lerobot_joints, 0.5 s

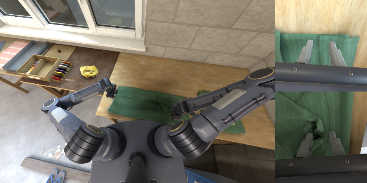R joints 52 47 20 143 -135 38 18, 248 -285 816, 11 -3 -99, -97 23 -11, 33. L joints 56 91 69 112 -118 82 138, 445 180 808, 18 -4 -98, 96 -22 18, 33. Torso joints 587. Base. Head -2 61. Camera 38 -3 1583, 48 -2 -87, -4 -100 0
{"right_j1.pos": 52.1, "right_j2.pos": 46.6, "right_j3.pos": 19.7, "right_j4.pos": 143.5, "right_j5.pos": -134.7, "right_j6.pos": 38.0, "right_j7.pos": 18.1, "right_grip.pos": 30, "left_j1.pos": 55.7, "left_j2.pos": 91.3, "left_j3.pos": 69.2, "left_j4.pos": 112.5, "left_j5.pos": -117.6, "left_j6.pos": 81.5, "left_j7.pos": 138.2, "left_grip.pos": 30, "t1.pos": 586.8, "forward.pos": 0.0, "left.pos": 0.0, "turn_left.pos": 0.0, "pan.pos": -2.4, "tilt.pos": 60.9}

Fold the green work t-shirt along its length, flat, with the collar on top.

{"right_j1.pos": 37.5, "right_j2.pos": 30.5, "right_j3.pos": 17.4, "right_j4.pos": 141.6, "right_j5.pos": -91.8, "right_j6.pos": 27.0, "right_j7.pos": -10.5, "right_grip.pos": 30, "left_j1.pos": 50.2, "left_j2.pos": 87.3, "left_j3.pos": 74.6, "left_j4.pos": 109.0, "left_j5.pos": -104.2, "left_j6.pos": 90.8, "left_j7.pos": 137.0, "left_grip.pos": 30, "t1.pos": 588.2, "forward.pos": -0.1, "left.pos": -0.1, "turn_left.pos": 0.0, "pan.pos": -2.5, "tilt.pos": 60.9}
